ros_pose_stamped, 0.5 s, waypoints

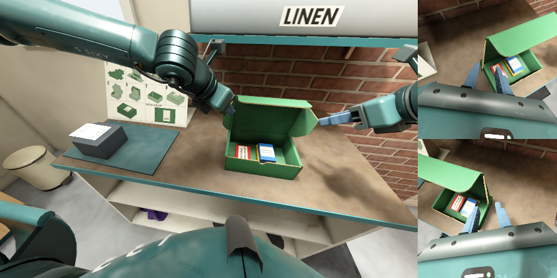R 461 -245 205, 63 34 -70, 53 -84 7, 35. L 470 30 205, 61 -37 -71, -60 -80 -10, 35. Base. Head 10 42. Camera 110 14 406, 73 13 -67, 17 -99 0
right_pose: {position: {x: 0.4607, y: -0.2449, z: 0.2048}, orientation: {x: -0.882, y: -0.271, z: -0.378, w: 0.074}}
right_gripper: {position: 0.0348}
left_pose: {position: {x: 0.4703, y: 0.0300, z: 0.2047}, orientation: {x: 0.870, y: -0.311, z: 0.375, w: 0.076}}
left_gripper: {position: 0.0347}
base: {forward: 0.0000, left: 0.0000, turn_left: 0.000}
head: {pan: 0.173, tilt: 0.733}

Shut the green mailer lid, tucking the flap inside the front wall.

right_pose: {position: {x: 0.4877, y: -0.2442, z: 0.2156}, orientation: {x: -0.724, y: -0.610, z: -0.315, w: 0.071}}
right_gripper: {position: 0.0507}
left_pose: {position: {x: 0.4966, y: 0.0269, z: 0.2154}, orientation: {x: 0.699, y: -0.642, z: 0.306, w: 0.070}}
left_gripper: {position: 0.0507}
